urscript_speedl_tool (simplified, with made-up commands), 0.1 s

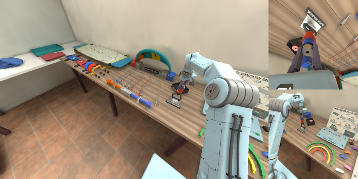R 357 445 517, 0 100 0, -97 0 -23, 27. Base. Camera 1460, 0 69 72, 100 0 0

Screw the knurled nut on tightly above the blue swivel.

speedl(in_tool([-0.018, -0.001, 0.000, 0.00, 0.01, 2.02]), a=5)
rq_move(255)
set_base([0.000, 0.000, 0.00])
